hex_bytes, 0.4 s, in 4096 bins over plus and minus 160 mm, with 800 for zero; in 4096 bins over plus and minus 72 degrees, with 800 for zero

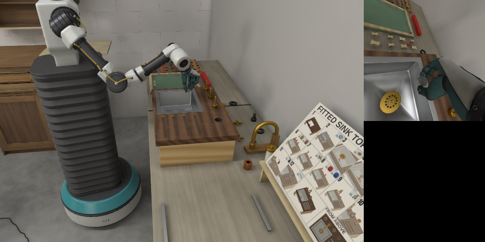R 38 584 1243, -1 100 0, 54 0 84, 22, tips 15 28 124, 24 66 125, 6 65 125, -10 43 56, -22 42 51. Base. Camera 786, 0 54 84, 100 -1 0

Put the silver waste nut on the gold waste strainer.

8786CE8F58048005DCEBC800800800800800800800800800800800800800800800800800800
